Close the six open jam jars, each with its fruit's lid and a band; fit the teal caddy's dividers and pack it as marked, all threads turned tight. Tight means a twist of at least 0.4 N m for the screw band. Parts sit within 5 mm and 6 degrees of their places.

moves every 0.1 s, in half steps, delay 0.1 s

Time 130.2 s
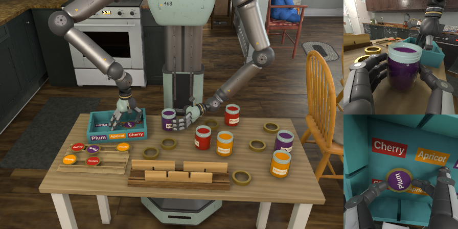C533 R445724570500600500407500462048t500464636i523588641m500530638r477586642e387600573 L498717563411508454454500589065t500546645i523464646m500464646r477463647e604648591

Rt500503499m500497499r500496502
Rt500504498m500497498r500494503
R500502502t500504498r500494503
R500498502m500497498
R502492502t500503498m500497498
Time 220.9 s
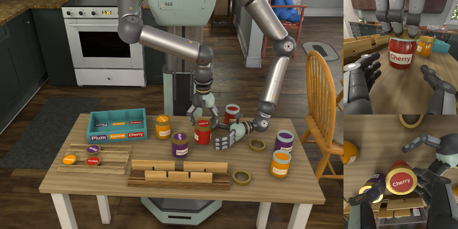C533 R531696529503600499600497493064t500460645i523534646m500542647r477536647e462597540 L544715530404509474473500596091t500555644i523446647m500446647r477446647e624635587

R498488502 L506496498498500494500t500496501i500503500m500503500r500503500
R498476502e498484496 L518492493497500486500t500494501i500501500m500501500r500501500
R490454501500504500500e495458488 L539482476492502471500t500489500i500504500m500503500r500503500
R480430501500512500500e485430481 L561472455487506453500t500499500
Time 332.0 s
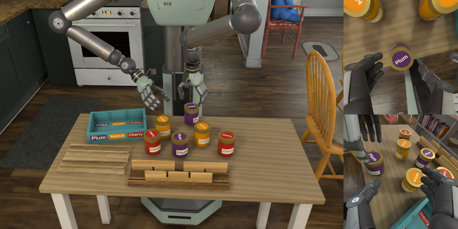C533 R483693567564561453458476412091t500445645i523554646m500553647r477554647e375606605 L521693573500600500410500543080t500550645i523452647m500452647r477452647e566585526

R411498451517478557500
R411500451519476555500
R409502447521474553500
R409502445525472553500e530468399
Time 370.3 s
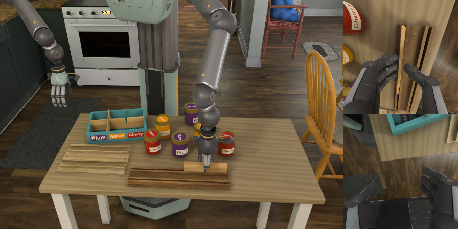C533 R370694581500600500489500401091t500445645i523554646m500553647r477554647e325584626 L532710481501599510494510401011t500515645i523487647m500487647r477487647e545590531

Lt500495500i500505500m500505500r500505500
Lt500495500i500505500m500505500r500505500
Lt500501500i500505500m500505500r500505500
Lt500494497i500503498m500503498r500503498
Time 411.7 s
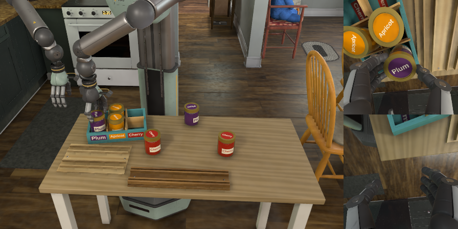C533 R370694581500600500489500401091t500445645i523554646m500553647r477554647e325584626 L413697548502600503470504405064t500540645i523465646m500458647r477464647e473582537

L502518500
L504514502t500471492i500514497m500519497r500515497
Lt500490499i500505500m500507500r500505500
Lt500501500i500499500m500499500r500499500
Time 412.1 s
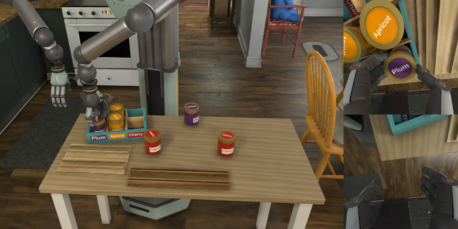C533 R370694581500600500489500401091t500445645i523554646m500553647r477554647e325584626 L413701547501600503470503405064t500540644i523465646m500458647r477464647e472586538

L502498502
Li500499500m500499500r500499500
Lt500499500i500499500m500499500r500499500
Lt500502500i500497500m500497500r500497500
Lt500506500i500490500m500493500r500491500
Lt500509500i500487500m500493500r500490500
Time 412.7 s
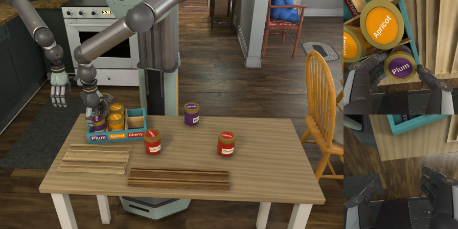C533 R370694581500600500489500401091t500445645i523554646m500553647r477554647e325584626 L413701548501600503470503405071t500543645i523462647m500455647r477461647e472586538

Lt500507500i500491500m500496500r500493500
L502498502t500503500i500496500m500499500
Lm500501500
Lm500502500
Lm500503500
Lm500502500
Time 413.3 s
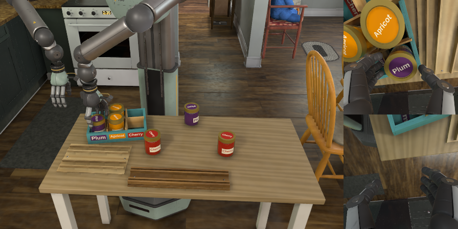C533 R370694581500600500489500401091t500445645i523554646m500553647r477554647e325584626 L413701548501600503469503405081t500549645i523452647m500451647r477453647e472586538

L504490502
L504476502
L512466503500498500500t500503500i500497500m500497500r500496500
L530462506500496500500e521474481
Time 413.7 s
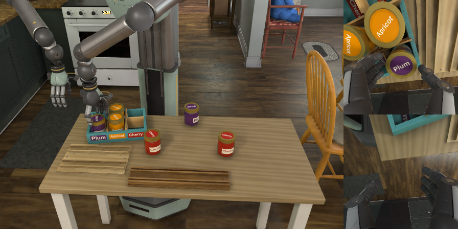C533 R370694581500600500489500401091t500445645i523554646m500553647r477554647e325584626 L413698548501600503470503405080t500550645i523452647m500452647r477453647e472585538

L557470513500492500500e544476472
L585482519500486500500e568484466
L601492524500484500500e578492466
L607498526500484500500
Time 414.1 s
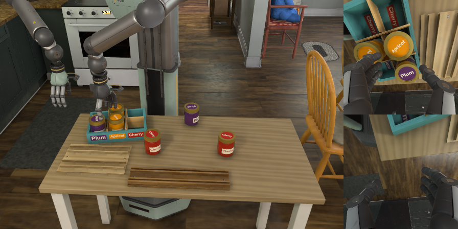C533 R370694581500600500489500401091t500445645i523554646m500553647r477554647e325584626 L427693551501600503477503403085t500552645i523449647m500449647r477449647e482580532

L605498526502484500500
L605498526502482500500
L603498526500482500500
L605498526500484498500
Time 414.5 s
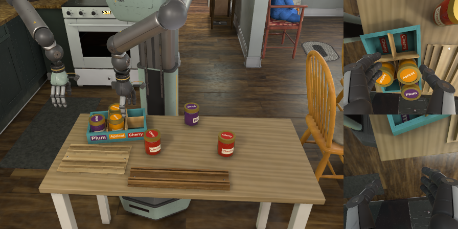C533 R370694581500600500489500401091t500445645i523554646m500553647r477554647e325584627 L449693556500600503490503401085t500552645i523449647m500449647r477449647e501580526

L605498524500484498500e582496495
L603500524500484500500e586494499
L601498526500484500500e600512508
L603498526502484500500e621524519
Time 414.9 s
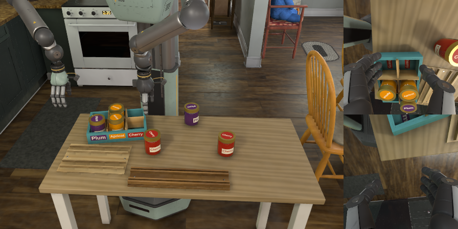C533 R370694581500600500489500401091t500445645i523554646m500553647r477554647e325584627 L471693561500600503502503400085t500552645i523449647m500449647r477449647e520579525

L603498526502484500500e628526531
L605498526500484500500e632526547
L603498526500482500500e635520562
L601498526500482500500e636508574
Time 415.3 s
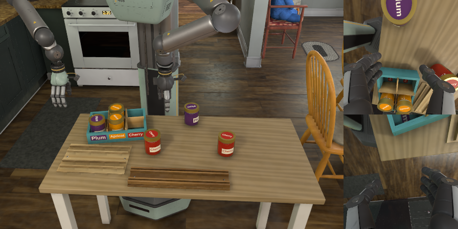C533 R370694581500600500489500401091t500445645i523554646m500553647r477554647e325584627 L494692566499600503515503401085t500552645i523449647m500449647r477449647e548585531

L599500526500484500500e631500587
L597500523500484500500e625490601
L583498521500486500500
L557498515500490500500
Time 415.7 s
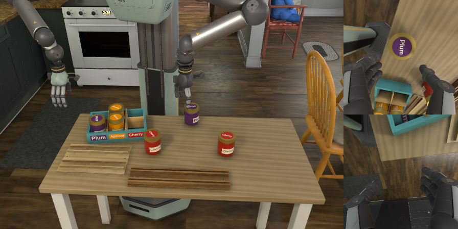C533 R370694581500600500489500401091t500445645i523554646m500553647r477554647e325584626 L516692571499600504527504404085t500552645i523449647m500449647r477449647e577585550

L530500508
L510500503
hold
L500498502
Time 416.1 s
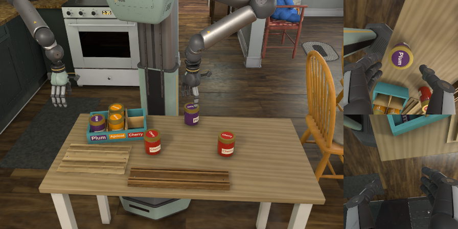C533 R370694581500600500489500401091t500445645i523554646m500553647r477554647e325584626 L522692572499600504530504405085t500552645i523449647m500449647r477449647e587582560

hold
L502506504
L502516504
L502530504
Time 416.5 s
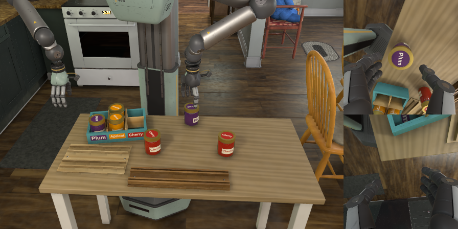C533 R370694581500600500489500401091t500445645i523554646m500553647r477554647e325584626 L522693572499600504530504405085t500552645i523449647m500449647r477449647e587582560

L502544504
L502544504t500495500i500503500m500503500r500503500
L502530502t500491500i500506500m500507500r500506500
L502516502t500488500i500510500m500510500r500510500
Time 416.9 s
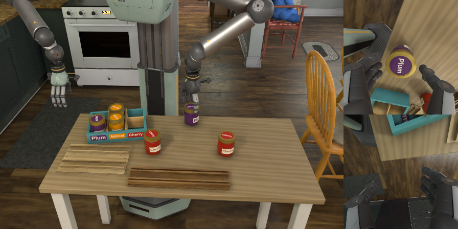C533 R370694581500600500489500401091t500445645i523554646m500553647r477554647e325584626 L522702573499600504530504405082t500550645i523451647m500451647r477450647e584586558

Li500511500m500511500r500511500
Lt500494500i500512500m500512500r500512500
L500498502500498500500t500507500i500512500m500499500r500512500
Lt500495500i500502500m500503500r500502500
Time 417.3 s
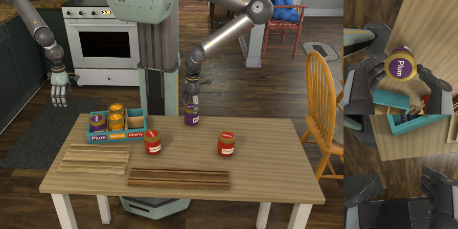C533 R370694581500600500489500401091t500445645i523554646m500553647r477554647e325584626 L523703573499600504530504405067t500543645i523463647m500458647r477463647e584587558

Lt500479497i500506499m500510499r500505499
L500496500t500463491i500511497m500518497r500510497
L500490502t500462488i500515496m500520496r500515496
L500478504t500462488i500519496m500525496r500520496
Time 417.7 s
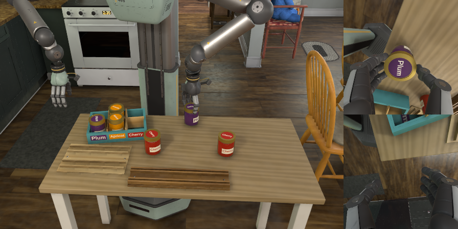C533 R370694581500600500489500401091t500445645i523554646m500553647r477554647e325584626 L523703573499600504531504405065t500540645i523465647m500458647r477464646e584587558

L500466504i500520495m500526495
L500462502m500527495
L500470502
L500482502
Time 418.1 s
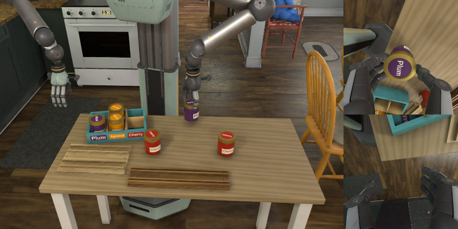C533 R370694581500600500489500401091t500445645i523554646m500553647r477554647e325584626 L523697573499600504531504405064t500540644i523465646m500458647r477464647e586584560

hold
hold
hold
hold
hold
